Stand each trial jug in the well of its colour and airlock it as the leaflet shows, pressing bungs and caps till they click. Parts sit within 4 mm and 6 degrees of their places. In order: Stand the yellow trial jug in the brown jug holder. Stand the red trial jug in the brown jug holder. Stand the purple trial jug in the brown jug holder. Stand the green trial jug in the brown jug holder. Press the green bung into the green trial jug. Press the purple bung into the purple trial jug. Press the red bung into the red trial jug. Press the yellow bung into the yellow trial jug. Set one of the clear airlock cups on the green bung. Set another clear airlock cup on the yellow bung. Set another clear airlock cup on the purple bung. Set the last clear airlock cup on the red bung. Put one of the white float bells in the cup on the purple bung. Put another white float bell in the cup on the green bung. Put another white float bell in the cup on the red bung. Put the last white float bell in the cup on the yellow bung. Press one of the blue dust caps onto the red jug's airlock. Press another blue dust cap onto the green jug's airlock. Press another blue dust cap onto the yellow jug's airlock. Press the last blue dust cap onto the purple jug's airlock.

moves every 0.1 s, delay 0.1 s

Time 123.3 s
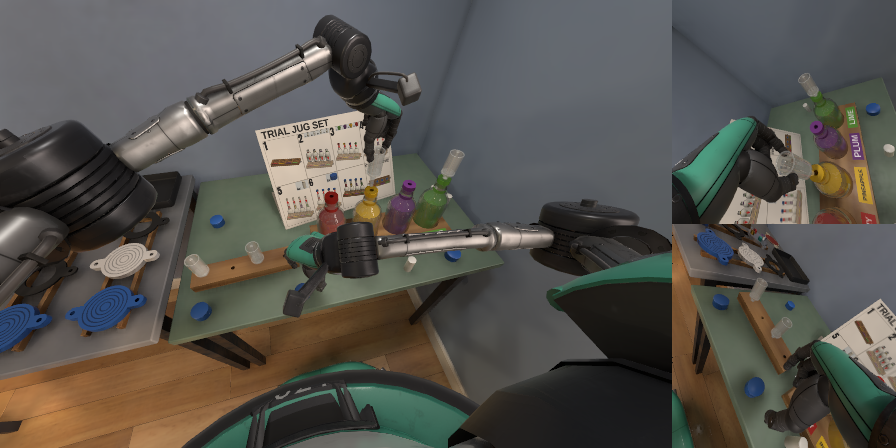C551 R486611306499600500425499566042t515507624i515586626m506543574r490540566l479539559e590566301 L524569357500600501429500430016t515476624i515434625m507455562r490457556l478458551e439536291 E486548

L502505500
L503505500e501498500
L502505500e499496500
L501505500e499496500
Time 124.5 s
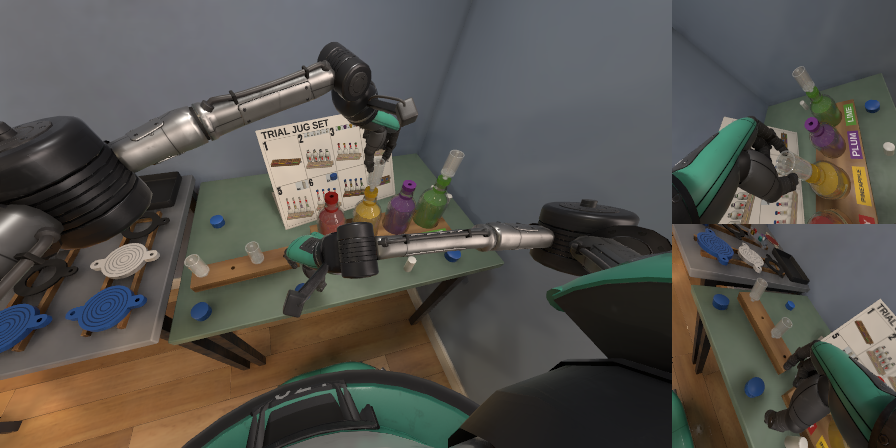C551 R486612306499600500425499566042t515507624i515586626m506543574r490540566l479539559e590566301 L524577357500600500429500430017t515476624i516433626m507455562r490457556l478458551e438535291 E486548

L500505500e500500500
L500506499
L500505499
L500506500
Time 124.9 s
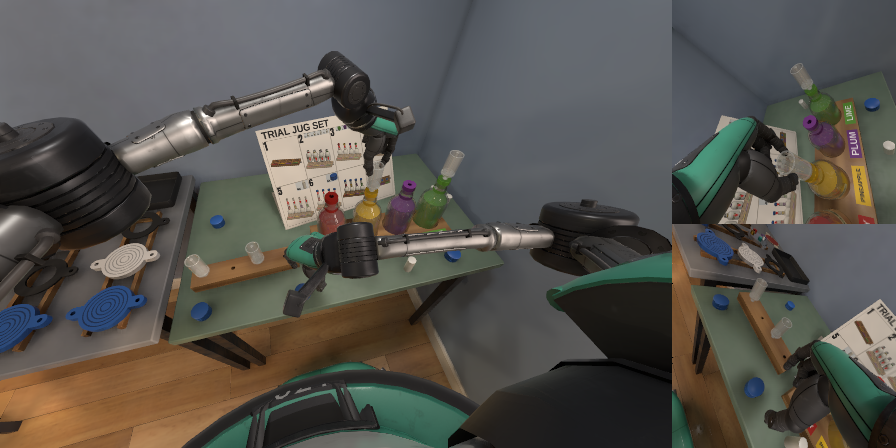C551 R486612306499600500425499566042t515507624i515586626m506543574r490540566l479539559e590566301 L525579357500600501429500430017t515476624i516433626m507455562r490457556l478458551e438536291 E486548

L500499500t502487497i501513497
Lt502486497i501514496
hold
hold
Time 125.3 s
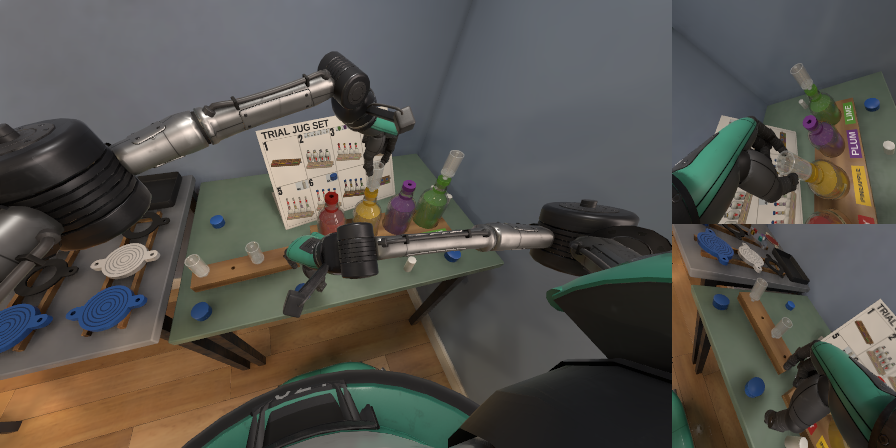C551 R486612306499600500425499566042t515507624i515586626m506543574r490540566l479539559e590566301 L525579357500600501429500430017t515476624i515433626m507455562r490457556l478458551e438536290 E486548

hold
hold
L500501500t501489498i501511498
Lt500496499i500504499
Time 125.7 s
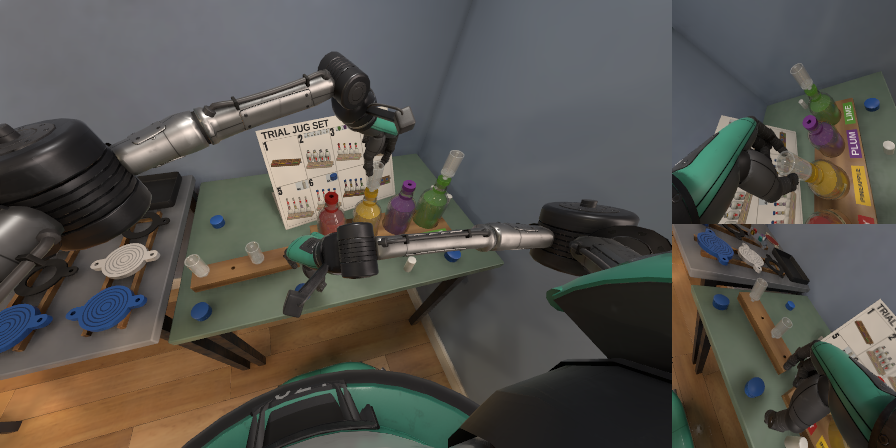C551 R486612306499600500425499566042t515507624i515586626m506543574r490540566l479539559e590566301 L525579357500600501429500430017t515476624i515433626m507455562r490457556l478458551e438536291 E486548

L500501500t500501500i500499500
L499499500t500501500i500499500
L496486498t500502500i500498500
L490472496t500502500i500498500
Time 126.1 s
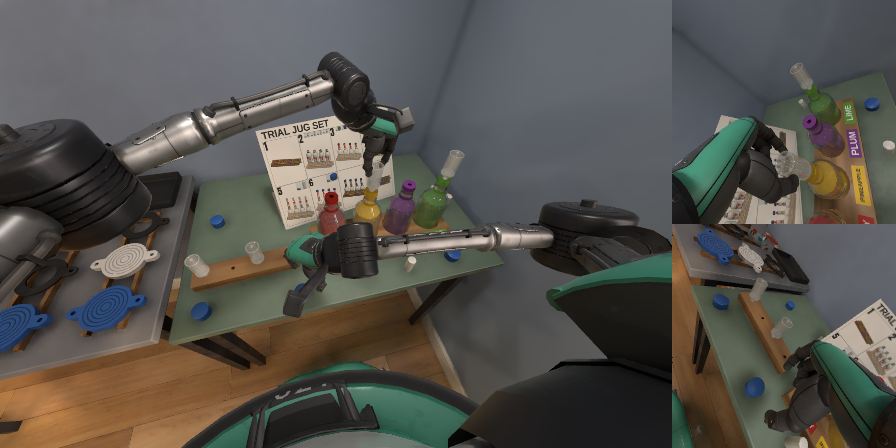C551 R486612306499600500425499566042t515507624i515586626m506543574r490540566l479539559e590566301 L524579357500600500429500430020t515478624i514431626m507455562r490457556l478458551e438536291 E486548

L476468492500498500500t500505500i500493500m500501502r500501501l500501501
L462473487500496500500t500510500i500489500m500501506r500501502l500500503
L453491484500496500500t500514500i500485500m500502507r500502506l501502505e453496487
L449509484499496500500t500510500m500501507r500501504l500501503e452504483
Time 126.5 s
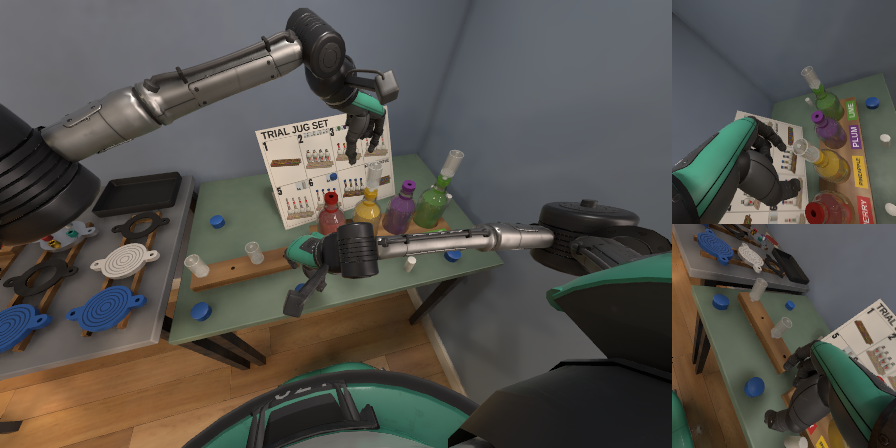C551 R486612306499600500425499566042t515507624i515586626m506543574r490540566l479539559e590566301 L513567352500600501431501427031t515486624i514422626m507456567r490458557l478459553e428532289 E486548

L449520484499495500500m499500505r500501506l501502504e453510479
L450523484499495500500m499499504r500501505l501501504e456512476
L451525483499496500500r500501503l501501503e458512473
L451524483499496500500r500500502l500500502
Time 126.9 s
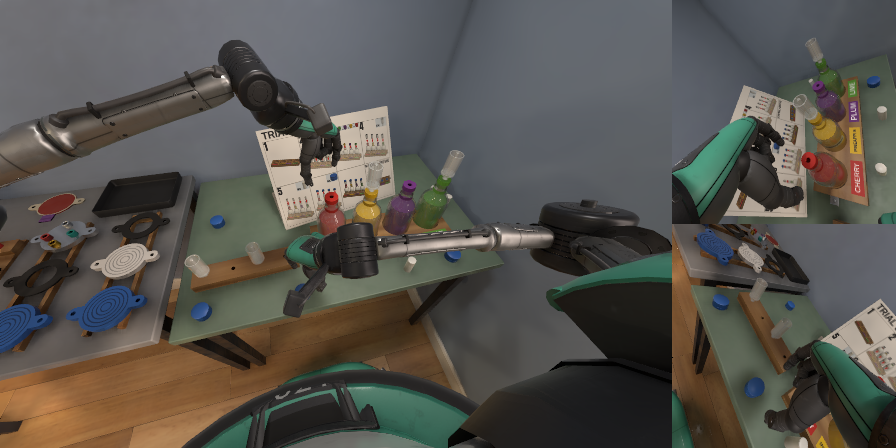C551 R486612306499600500425499566042t515507624i515586626m506543574r490540566l479539559e590566300 L491575345500600501436501423043t515493624i514414626m506456573r490460565l479461558e408535280 E486548

L450524483499496500500
L450524483499496501500t500499500
L451523483499496501500
L451523483499496500500e472504462
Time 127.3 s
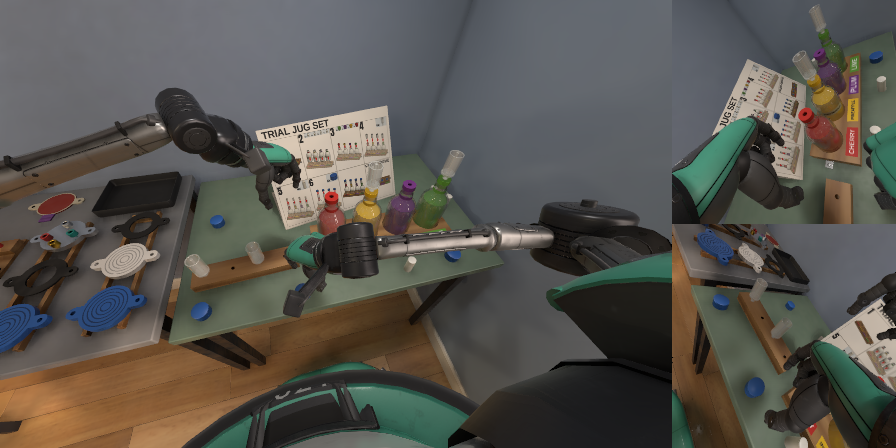C551 R486612306499600500425499566042t515507624i515586626m506543574r490540566l479539559e590566301 L468586337500600500442500419043t515493624i514414626m506456574r490460566l479461560e389541261 E486548

L451523484500495500500e475502461
R498499501 L451523484500495500500
R485497509500499500500 L451523483499496500500
R471496518500498500500 L450524483499496501500
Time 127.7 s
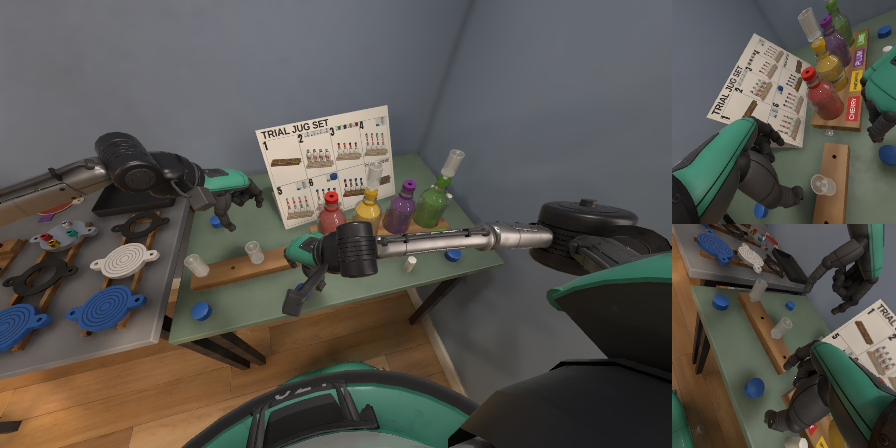C551 R484611308499600500424499565042t515507624i515586626m506543574r490540566l479539559e588566302 L447596330501600500447501415043t515493624i514414626m506456574r490460566l479461560e379542244 E486548

R461495523500497500500 L450524484500496501500
R458495525500497500500 L450523484500495500500
R458494525501497500500 L451523484500495500500
R459495525e461496512 L454523484499496500500
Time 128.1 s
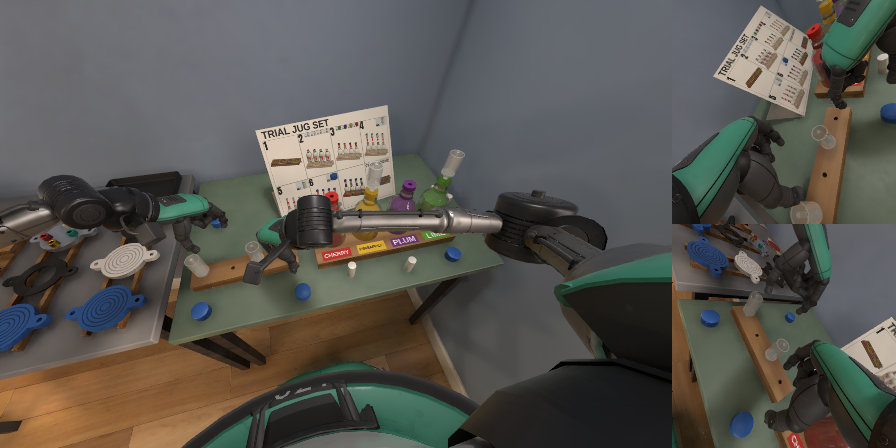C551 R467609318500600500421500562042t515507624i515586626m506543574r490540566l479539559e571567308 L426606323500600500453501412043t515493624i514414626m506456574r490460566l479461560e376541228 E486548

R460501524501498501500e462496509 L465523488499497500500
R462507523500497501500 L478521493500498500500
R471512518 L490514497
R481512512501499501500
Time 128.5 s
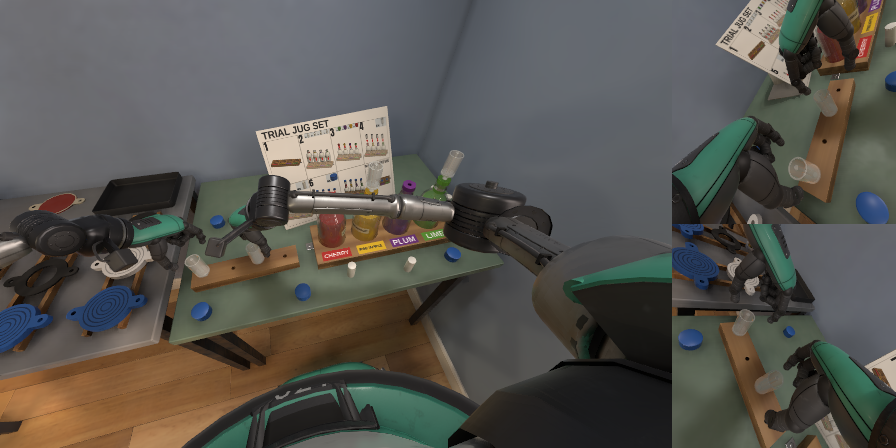C551 R452611326500600499420500559042t515507624i515586626m506543574r490540566l479539559e559566311 L416615319501600500456500410043t515493624i514414626m506456574r490460566l479461560e375541223 E486548

R492509506 L501500500
hold
hold
hold
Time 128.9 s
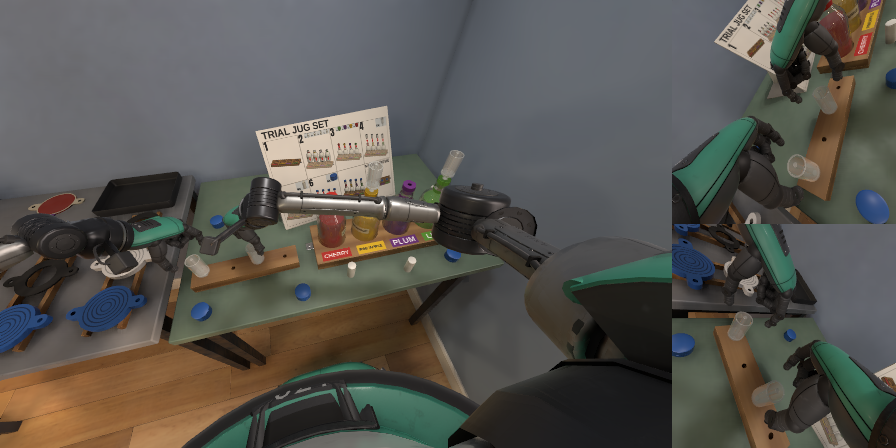C551 R449614328499600500419499559042t515507624i515586626m506543574r490540566l479539559e554567310 L415615319500600500456500410043t515493624i514414626m506456574r490460566l479461560e375542222 E486548

hold
hold
R500510501t500505500i500496500
R500519501t500511500i500490500
R500516500t500511500i500489500
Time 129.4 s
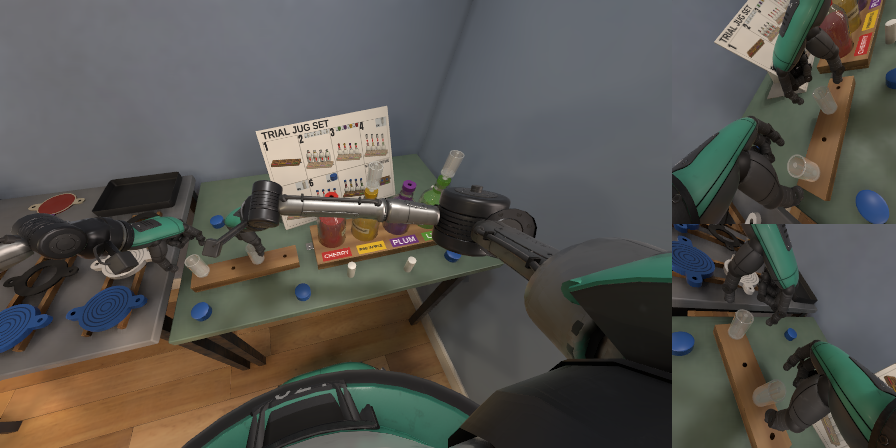C551 R449618329499600500419499559035t515512624i515582626m506543574r490540566l479539559e554569310 L415615319500600500456500410043t515493624i514414626m506456574r490460566l479461560e375542223 E486548

R500508500t500510500i500489500
Rt500509500i500487500
Rt500509500i500494500
Rt500505500i500496500
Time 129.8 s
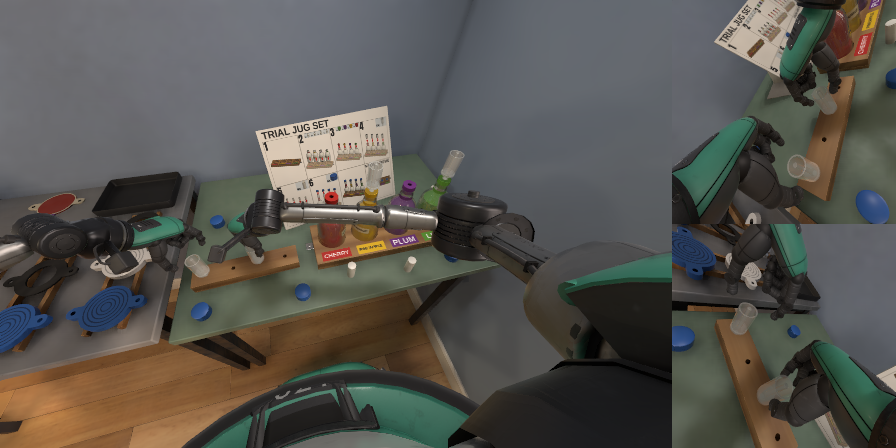C551 R449620329499600500419499559018t515523625i515569626m506543574r490540566l479539559e554570309 L415615319500600500456500410043t515493624i514414626m506456574r490460566l479461560e375542223 E486548

R500497500t501505498i502490497m500500499r500500499
R500485500t502512496i503481494m500500497r500500497l501501498
R501470500t502519494i503477492m500500497
R505460498500501500500t502521494i503481494m500500497r500500497l501500497e504484509
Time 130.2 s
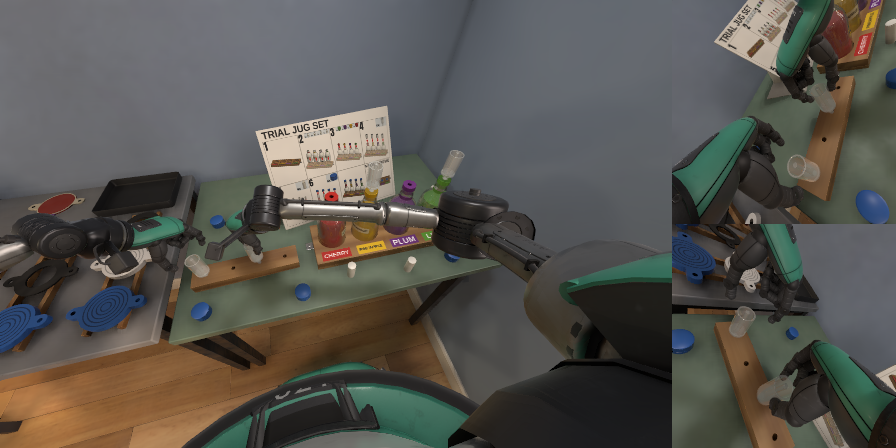C551 R448616329499600501419499559016t515523624i515565625m507543572r490540564l479539558e554569309 L415615319500600500456500410043t515493624i514414626m506456574r490460566l479461560e375542222 E486548

R511457496500502500500i503481494m500500497r500500497l500500498e509483509
R526464491499506500500m500500497l500500498e521488505
R541475486499510499500m500500497r500500497l500500498 L500499500
R549480486499512499500
